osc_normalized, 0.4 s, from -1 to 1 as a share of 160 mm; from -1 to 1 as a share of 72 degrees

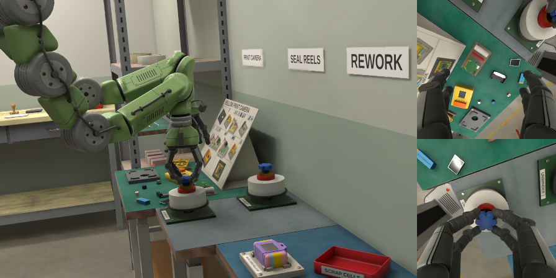R 494 -114 112, 0 0 -100, 83 -55 0, 19, tips 19 -17 147, 18 17 146, -18 16 146, -18 -18 147. L 602 59 167, 0 -1 -100, -96 -27 0, 126, tips 18 74 147, 18 -74 147, -18 -74 147, -18 74 147. Base. Camera -178 -1411 485, 50 85 -18, 85 -51 -8

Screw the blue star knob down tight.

[-0.005, -0.001, -0.001, 0.001, 0.001, 0.032, 0.61, 0.002, -0.027, -0.008, 0.000, 0.027, -0.003, 0.000, 0.035, -0.003, 0.000, -0.030, -0.007, 0.000, 0.000, 0.000, 0.000, 0.000, 0.000, -1.00, 0.000, 0.000, 0.000, 0.000, 0.000, 0.000, 0.000, 0.000, 0.000, 0.000, 0.000, 0.000, 0.000, 0.000, 0.000]
